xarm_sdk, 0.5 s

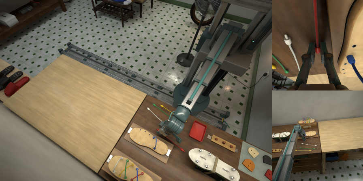R 797 -91 21, -3 -24 -97, 99 -14 0, 12. Base. Camera 1109 -62 947, -45 -31 -84, -55 84 -1
arm.set_servo_cartesian([796.9, -91.1, 20.8, 179.9, 13.9, 81.9])
arm.set_gripper_position(104)
base.move(0.0, 0.0, 0.0)

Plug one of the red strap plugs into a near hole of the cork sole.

arm.set_servo_cartesian([779.0, -89.5, 105.9, 170.1, -5.0, 73.1])
arm.set_gripper_position(0)
